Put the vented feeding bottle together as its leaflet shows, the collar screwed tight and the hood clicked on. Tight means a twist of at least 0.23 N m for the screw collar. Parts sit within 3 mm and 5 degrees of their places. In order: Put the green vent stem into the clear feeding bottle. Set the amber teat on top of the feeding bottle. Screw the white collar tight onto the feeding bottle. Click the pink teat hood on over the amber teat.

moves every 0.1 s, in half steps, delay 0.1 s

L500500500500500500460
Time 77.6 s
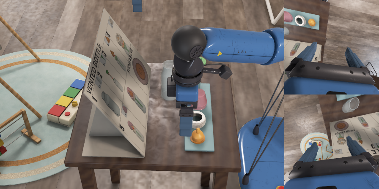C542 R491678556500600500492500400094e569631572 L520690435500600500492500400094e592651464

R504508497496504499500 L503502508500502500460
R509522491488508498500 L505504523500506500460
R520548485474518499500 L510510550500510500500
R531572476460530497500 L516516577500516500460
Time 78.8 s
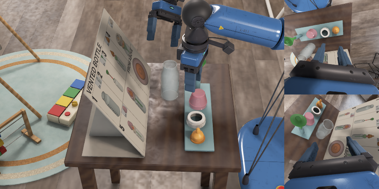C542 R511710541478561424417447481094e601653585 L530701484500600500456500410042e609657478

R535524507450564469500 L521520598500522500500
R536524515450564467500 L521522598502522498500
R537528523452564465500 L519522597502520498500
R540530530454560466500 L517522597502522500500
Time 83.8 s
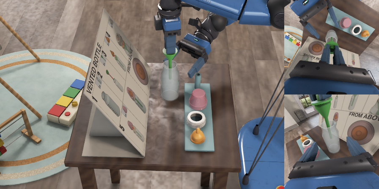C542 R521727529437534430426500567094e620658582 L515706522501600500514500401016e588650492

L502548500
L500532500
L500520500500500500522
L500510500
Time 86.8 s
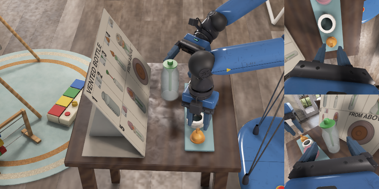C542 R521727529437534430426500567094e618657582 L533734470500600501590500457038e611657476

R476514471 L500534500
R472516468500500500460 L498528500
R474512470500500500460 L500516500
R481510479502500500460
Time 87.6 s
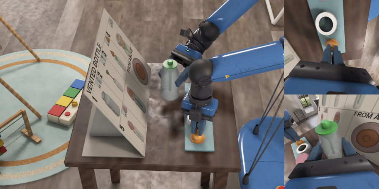C542 R513731520437534430426500567061e603653576 L533741470500600500590500457011e610657476

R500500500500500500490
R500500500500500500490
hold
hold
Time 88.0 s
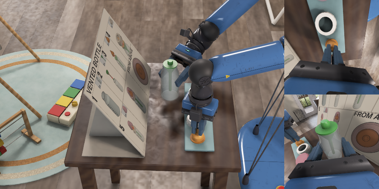C542 R513731520437534430426500567061e603653576 L534741470500600500590500457011e610657476

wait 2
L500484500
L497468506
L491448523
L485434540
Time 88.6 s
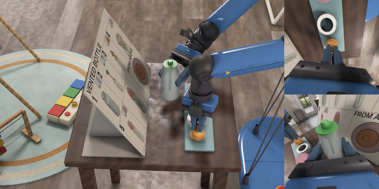C542 R513731520437534430426500567061e603653576 L533734472499600500590500457012e611657476

L478432558500498498500
L474438571
L472440577502498500500
L474440575502498500500
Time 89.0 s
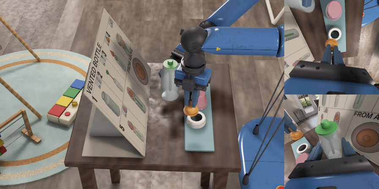C542 R513731520437534430426500567061e603653576 L527718489500600500591500459011e607657479

L474440575
L472440575500498500500
L472442575500496500500
L474444575
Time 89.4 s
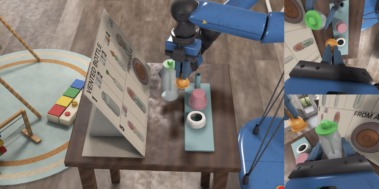C542 R513731520437534430426500567061e603653576 L521705506499600499592500461011e599655484

L474460577502498498500
L472478575
L478494558500498500500
L487504535
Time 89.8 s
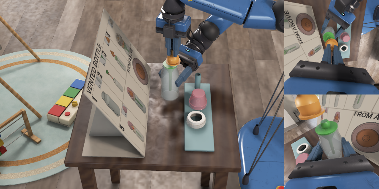C542 R513731520437534430426500567061e603653576 L515701520500600499593499462011e590650491

L496506516
hold
hold
hold
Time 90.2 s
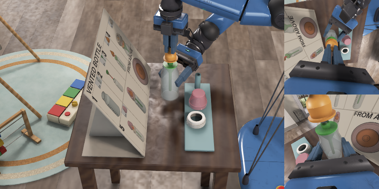C542 R513731520437534430426500567061e603653576 L515702522500600500593500462011e589650492

hold
L498508500
L498516500
L500518500
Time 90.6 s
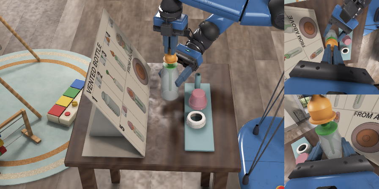C542 R513731520437534430426500567061e603653576 L515704522500600500593500462011e589650492

L500518500
L500514500
L500510502502500500522
L500506500
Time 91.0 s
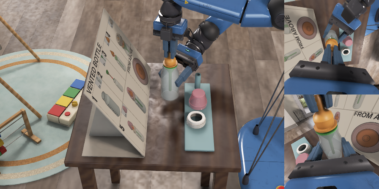C542 R513731520437534430426500567061e603653576 L515707522500600500593500462011e589650492

hold
L500502500
hold
hold
hold
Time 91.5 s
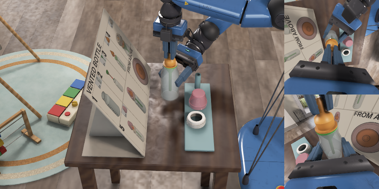C542 R513731520437534430426500567061e603653576 L515707522500600500593500462013e589650491

hold
hold
hold
L502482498500500500540
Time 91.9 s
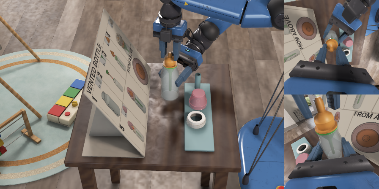C542 R513731520437534430426500567061e603653576 L515707522500600500593500462039e589650491

L505466493498496500540
L518462468498484500533
L534470444500472500500
L539512437500464500500
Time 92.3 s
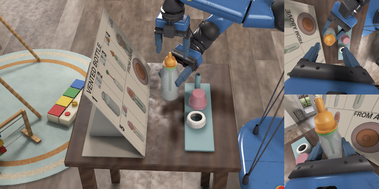C542 R513731520437534430426500567061e603653576 L519701513500600500597500477080e593652488

L536558438500460500500
L534580442500460500500
L529582445500460500500
L529584447498462500500
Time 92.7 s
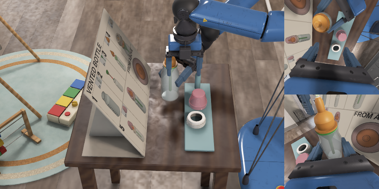C542 R513731520437534430426500567061e603653576 L526716502500600500600500504080e603656482

L531584450498462500500
L531580450500462500500
L529574451500464502500
L521556464500474502500
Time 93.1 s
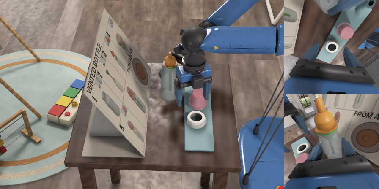C542 R513731520437534430426500567061e603653576 L533736490500600500594500535080e609657479

L513536478500484500500
L507516491500492500500
L502504498
hold
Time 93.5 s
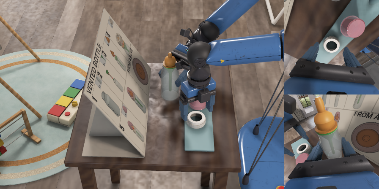C542 R513731520437534430426500567061e603653576 L534739488500600500592500540080e610657479

hold
L500508500
L500518500
L500530500
L500536500498500500460
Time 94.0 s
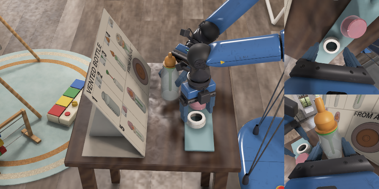C542 R513731520437534430426500567061e603653576 L534742488500600500592500540080e609657479

L500528500500500500460
L500518500500500502460
hold
L502502500500500500460
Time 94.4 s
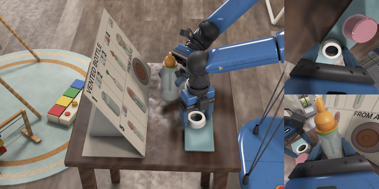C542 R513731520437534430426500567061e603653576 L534748488500600500592500540062e607657479

L500500500500500500490
L500500500500500500490
L500500500500500500490
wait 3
L500484500
L498466502
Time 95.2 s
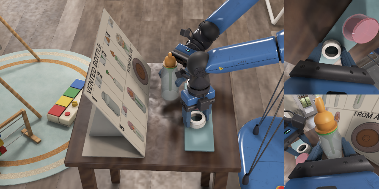C542 R513731520437534430426500567061e603653576 L534748488500600500592500540059e608657479

L495444509500494500500
L489424521500490498500
L484416532500484498500
L479414540500480500500
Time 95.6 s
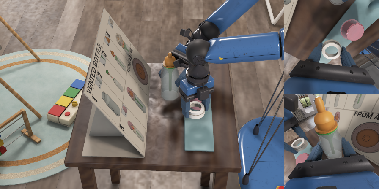C542 R513731520437534430426500567061e603653576 L532734491500600500589500545059e609657480

L474414543500478500500
L474416545500478498500
L474414545500478498500
L474416545500478500500
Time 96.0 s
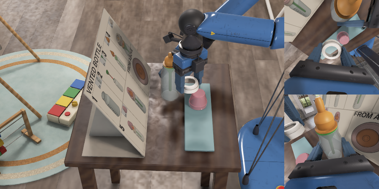C542 R513731520437534430426500567061e603653576 L527715500500600500581500559059e604656482

L471424551500476500500
L468436558500476500500
L463466568500478500500
L461498569502480500500
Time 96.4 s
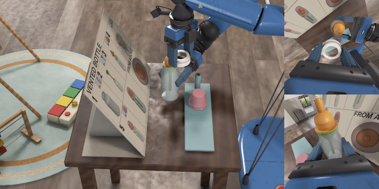C542 R513731520437534430426500567061e603653576 L520699513500600499568501573059e593652488

L471516549502484500500
L487520522500490500500
L497514506
hold
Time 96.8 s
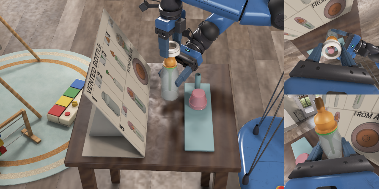C542 R513731520437534430426500567061e603653576 L515703522500600499561500580059e589650492

hold
hold
L500514500
L500528500
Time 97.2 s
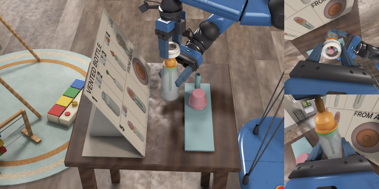C542 R513731520437534430426500567061e603653576 L515703521500600500561500580059e589650492

L500538500502498500500
L500540500
L502532500
L502520500
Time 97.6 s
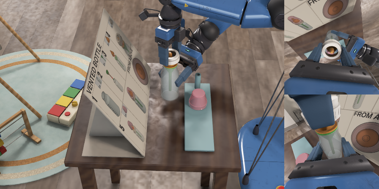C542 R513731520437534430426500567061e603653576 L515711521500600500560500580059e589650491

L502518500
L500518500
L500516500
L500514500
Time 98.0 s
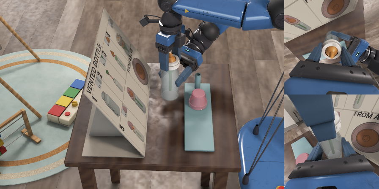C542 R513731520437534430426500567061e603653576 L515715522500600500560500580059e589650492

hold
L502502500
hold
hold
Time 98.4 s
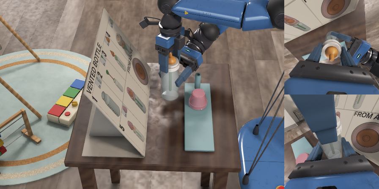C542 R513731520437534430426500567061e603653576 L515717522500600500560500580059e589650492

L502504498500546500500
L500504498500592500500
L502504498500608500500
L502504498500610500500
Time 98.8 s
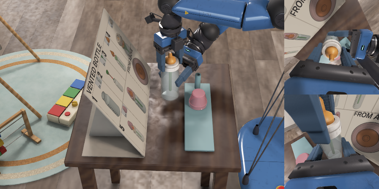C542 R513731520437534431426500567061e603653576 L515717522500600500593500536059e589650492

L502504498500608500500
L500504498500608500500
L502504498500608500500
L502504498498610500500
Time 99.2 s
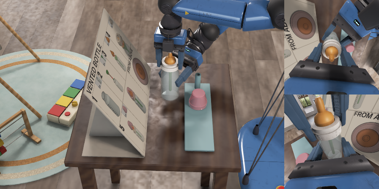C542 R513731520437534431426499567061e603653576 L515717522499600500585501447059e589650492

L502504498498610500500
L502504498500608498500
L502504498500608500500
L502504498498610500500
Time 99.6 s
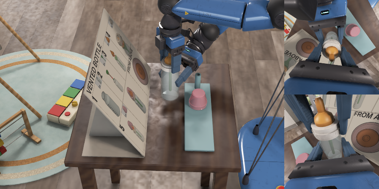C542 R513731520437534430426500567061e603653576 L515717522499600501528501404059e589650491

L502504498498608500500
L502504498498608500500
L502504498498608500500
L502504498498610500500
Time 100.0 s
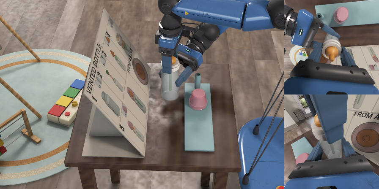C542 R513731520437534430426500567061e603653576 L515717522500600500449500414059e589650492

L502504498500610500500
L502504498500608500500
L502504498498608500500
L502504498498610500500
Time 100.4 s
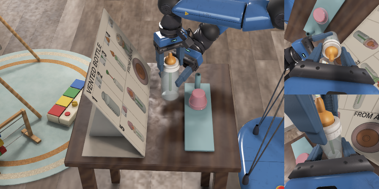C542 R513731520437534430426500567061e603653576 L515717522500600500400500491059e589650492

L502504498500610500500
L502504498500608500500
L502504498500608500500
L502504498500608500500
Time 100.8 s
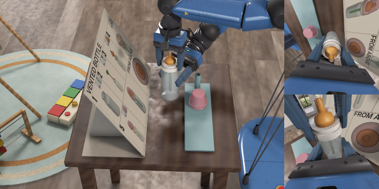C542 R513731520437534430426500567061e603653576 L515717522500600500419500559059e588650492

L502504498500610500500
L502504498500608500500
L502504498500608500500
L502504498500602500511
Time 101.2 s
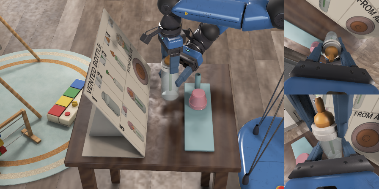C542 R513731520437534430426500567061e603653576 L515717522500600500489500599059e588650492

L502504498500564500500
L502504498500522500500
hold
L498498500500494500500
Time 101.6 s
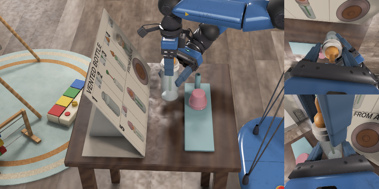C542 R513731520437534430426500567061e603653576 L515718521500600500517500599070e589650492

L500498502500456500500
L500498502500418500500
L500498500500402500500
L500498500500400500500
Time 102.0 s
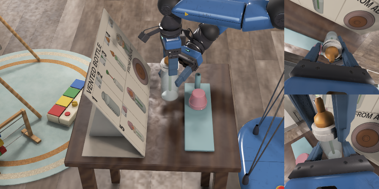C542 R513731520437534430426500567061e603653576 L515718522500600500466500594070e588650492

L500500500500400500500
L500500500500400500500
L502500500498398500500
L502500500498398500500
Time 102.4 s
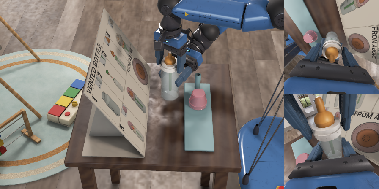C542 R513731520437534430426500567061e603653576 L515718522500600500406500533070e589650492

L500498500500400500500
L500498500500400500500
L500500500500400500500
L500500500500398500500
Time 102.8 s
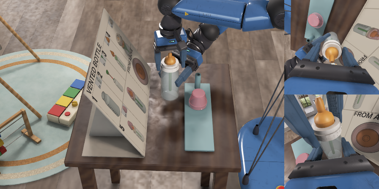C542 R513731520437534430426500567061e603653576 L515718522500600500410500457070e588650492

L500500500500398500500
L500498500500400500500
L500498500500400500500
L502500500500398500500
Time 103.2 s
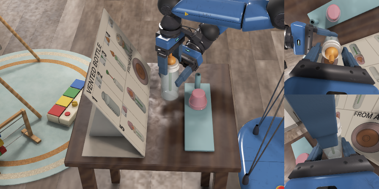C542 R513731520437534430426500567061e603653576 L515718522500600500457500410070e588650492

L502500500500398500500
L500500500500400500500
L500500500500400500500
L500498500500406500500
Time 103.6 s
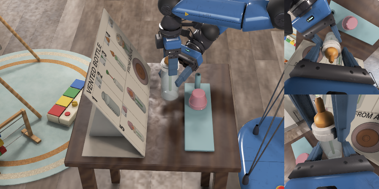C542 R513731520437534430426500567061e603653576 L515718522500600500541500409070e589650492

L500498500500442500500
hold
L500500500500498500500
L500500500500500500460
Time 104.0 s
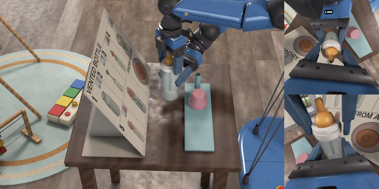C542 R513731520437534430426500567061e603653576 L515718522500600500556500417070e588650492

L500500500500500500460
L502500500500500500460
hold
L500498500500500500460
L500498498500500500490
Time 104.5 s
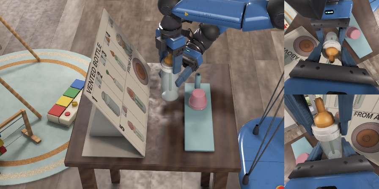C542 R513731520437534430426500567061e603653576 L515718522500600500556500417059e588650492

L500498498500508500490
L502500498500546500490
L502500498500586500500
L502500498500604500500
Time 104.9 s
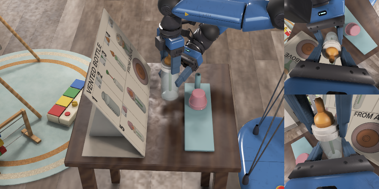C542 R513731520437534430426499567061e603653576 L515718522500600500525500403059e589650492

L500500500500608500500
L500500500498606500500
L500500500500606500500
L502500500500606500500
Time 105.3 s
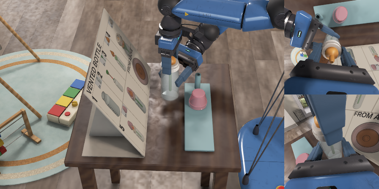C542 R513731520437534430426500567061e603653576 L515718522500600500446500416059e588650492

L502500500500608500500
L502500500500608500500
L502500498500606500500
L502500498500606500500
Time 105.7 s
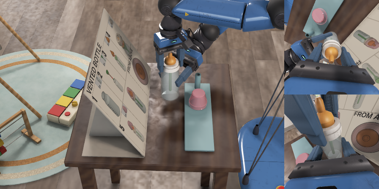C542 R513731520437534430426500567061e604653576 L515718522499600500401500483059e589650492

L500500500500608500500
L502500500498608500500
L502500500498606500500
L502500500500606500500
